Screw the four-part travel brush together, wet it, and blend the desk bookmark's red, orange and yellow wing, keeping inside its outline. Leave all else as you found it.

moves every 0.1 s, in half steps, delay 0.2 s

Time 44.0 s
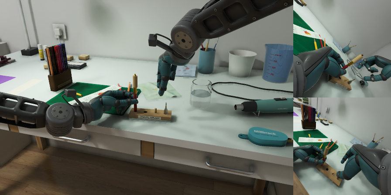C525 R513568408486599503488495599018t515523624i515570626m506544575r490540566e564479314 L491579411600504500500500400004t516461624i522441623m505442622r490460567e361548372

R507532497497488488500
hold
R500500500
hold
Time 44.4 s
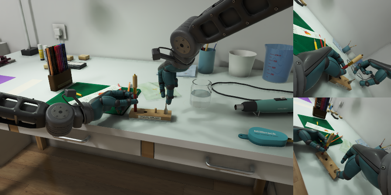C525 R516575407500600500475500597018t515523624i515570626m506544575r490540566e563481317 L491579411600504500500500400004t516461624i522441623m505442622r490460567e361548372

hold
hold
hold
R500518500t500505500i499495500
R501532502
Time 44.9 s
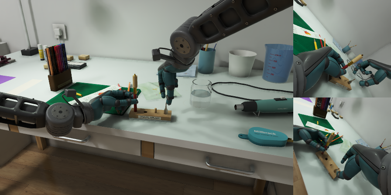C525 R516575407500600500475500597018t515523624i515570626m506544575r490540566e563481317 L491579411600504500500500400004t516461624i522441623m505442622r490460567e361548372

R498538501t500501500i500498500
R499532503t501505499i501494498m500500498r500500499
R500530500t500502500i500499500m500500499r500500501
R502528499m500500501
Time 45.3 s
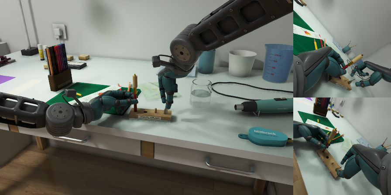C525 R516581408499600499475500597013t515527624i515566626m506544574r490540565e562484319 L491579411600504500500500400004t516461624i522441623m505442622r490460567e361548372

R499518498m500500501
hold
hold
hold
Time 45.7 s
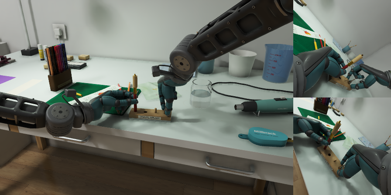C525 R516585407500600500475500597010t515529624i515565626m506543574r490540566e562486320 L491579411600504500500500400004t516461624i522441623m505442622r490460567e361548372

hold
Rt500505500i501493500
hold
Rt500505500i501493500
Rt500504500i501493500
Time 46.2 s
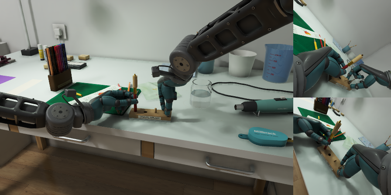C525 R516585407500600500475500597005t515532624i516560626m506543574r490540566e562486320 L491579411600504500500500400004t516461624i522441623m505442622r490460567e361548372

Rt500504500i501493500
Rt500503499i500495498m500500499r500500499
R502500499t501506498i501494497m500500497r500500497
R502490499
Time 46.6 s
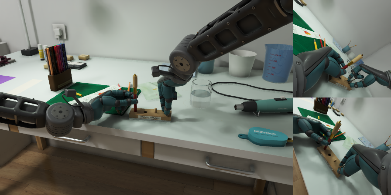C525 R516585408500600500475500597001t515533625i516556627m506544574r490540566e562486320 L491579411600504500500500400004t516461624i522441623m505442622r490460567e361548372

R502476499i501496497m500500497r500500497
R500456500500494500500m500500497r500500497
R498446501500486500500
R498440501500472500500m500500497r500501498e506462489
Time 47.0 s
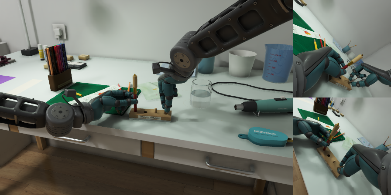C525 R516581407500600500474500596001t515534624i516557626m506544570r490540562e562484318 L491579411600504500500500400004t516461624i522441623m505442622r490460567e361548372

R498438501500462500500
R496436502500454500500i501494498m500500497r500501498
R485432505500446500500r500501498e503494492
R470426507501436502500e501516497
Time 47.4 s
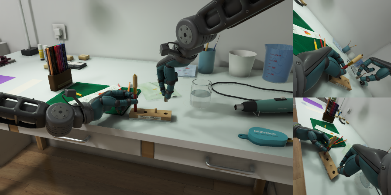C525 R516567408500600500448500586001t515534624i516557625m506544567r490541560e563476316 L491579411600504500500500400004t516461624i522441623m505442622r490460567e361548372

R455424508501428502500e497516517
R442420514501422502500
R437430516500422500500
R434450515500430500500
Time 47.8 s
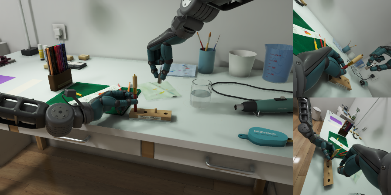C525 R508553409500600500418500557001t515534624i516557625m506544566r490542559e562478319 L491579410600504500500500400004t516461624i522441623m505442622r490460567e361549372

R437476512500442500500
R443498511498452501500e470504564
R459508510498466501500e473506552
R478508506500482500500e485502529
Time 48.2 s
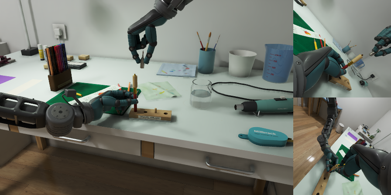C525 R495547412500600500401500517001t515534624i516557625m506544566r490542559e557478333 L491579411600504500500500400004t516461624i522441623m505442622r490460567e361549372

hold
hold
hold
hold
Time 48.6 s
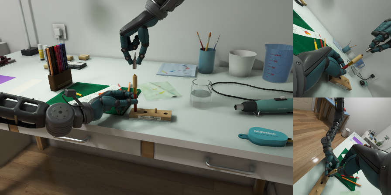C525 R493548413500600500400500509001t515534624i516557625m506544566r490542559e555479336 L491579410600504500500500400004t516461624i522441623m505442622r490460567e361548372

hold
hold
hold
hold
R497504499501500493500
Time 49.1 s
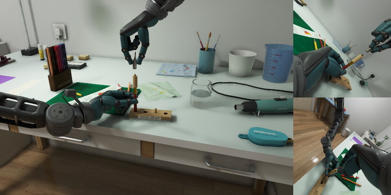C525 R493548413500600500400500509001t515534624i516557625m506544566r490542559e555479336 L491579411600504500500500400004t516461624i522441623m505442622r490460567e361548372

R497510497503500488500
R497508497504500489500
hold
hold
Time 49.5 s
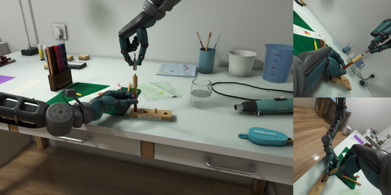C525 R492549413506600502401506509001t515534624i516557625m506544566r490542559e555477337 L491579411600504500500500400004t516461624i522441623m505442622r490460567e361548372

hold
hold
hold
hold
hold
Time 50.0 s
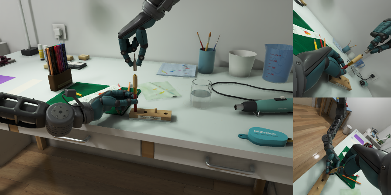C525 R493549413506600502401506510001t515534624i516557625m506544566r490542559e555477336 L491579411600504500500500400004t516461624i522441623m505442622r490460567e361548372

hold
R499508498
R499516498
R499518498t501506498m500501499
R500512500
R500510500t501505498i500495499
R500508500t501504499i500496499m500499501
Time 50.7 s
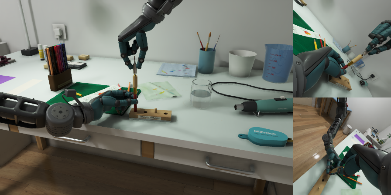C525 R492552412506600502401506510001t515534624i516557625m506544565r490542559e555479337 L491579411600504500500500400004t516461624i522441623m505442622r490460567e361548372

R500506500m500499502r500500501
hold
R500502500m500500502
hold
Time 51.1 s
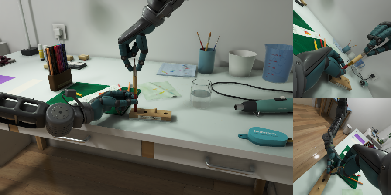C525 R492553412506600502401506510001t515534624i516557626m506544567r490542559e555479337 L491579411600504500500500400004t516461624i522441623m505442622r490460567e361548372

hold
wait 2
R500502500500522500500
R498502501500548500500e514486478
R500502500497570499500t501506499i501495499
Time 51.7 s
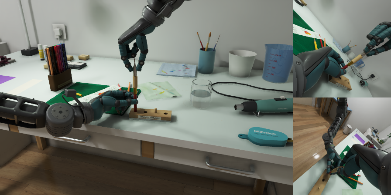C525 R492553413506600502401506514001t515534624i516557626m506544568r490542560e555479336 L491579411600504500500500400004t516461624i522441623m505442622r490460567e361548372

R501502502499578498500t501506498m500500499e513464472
R499502503500576500500t501507498i501495498m500500498r500500499
R498502501500572500500
R500502500500566500500
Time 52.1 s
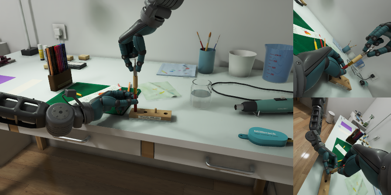C525 R492553413506600498424506564001t515534624i516556625m506544567r490542559e557473331 L491579411600504500500500400004t516461624i522441623m505442622r490460567e361549372

R501502502500564500500
R503502501500568500500
R501502502497574499500
R501502502499582498500e493506519
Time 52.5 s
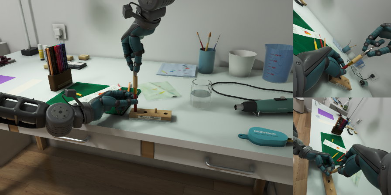C525 R492553413505600495454506589001t515534624i516557625m506544566r490542559e558470330 L491579411600504500500500400004t516461624i522441623m505442622r490460567e361549372

R502502504499590498500
R503502503501598497500
R505502502499602498500e467512557
R504502500499602498500
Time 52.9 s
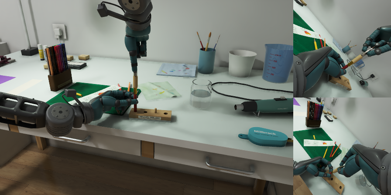C525 R493553413501600493512507599001t515535624i516557625m506544566r490542559e555472336 L491579410600504500500500400004t516461624i522441623m505442622r490460567e361548372

R504502500499602498500
R504502498499602498500e451514565
R504500498499602498500
R504500498497602497500
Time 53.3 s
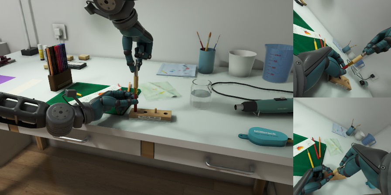C525 R493553413496600495573507568001t515535624i516557625m506544566r490542559e547475347 L491579410600504500500500400004t516461624i522441623m505442622r490460567e361548372

R501502497497602499500e454528548
R499502498497600499500
R501500497499598498500e458502537
R500500496499586498500e462480531 Le502494499
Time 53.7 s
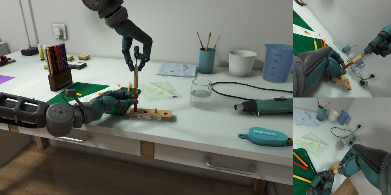C525 R494553413493600498600507504001t515535624i516557625m506544566r490542559e538479357 L491579410600504500500500400004t516461624i522441623m505442622r490460567e361548372

R501500497499568498500e469466523
R502502499497538499500
R500500500
R500500500500502500500
